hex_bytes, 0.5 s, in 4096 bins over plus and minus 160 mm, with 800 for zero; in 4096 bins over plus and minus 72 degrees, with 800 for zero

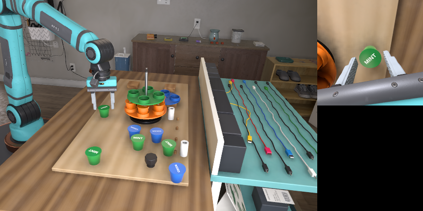R -206 433 834, 0 100 -1, -99 0 -16, 59. Camera 492, 2 45 89, 100 -4 0

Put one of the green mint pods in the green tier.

8088048287FD7FC8008A6
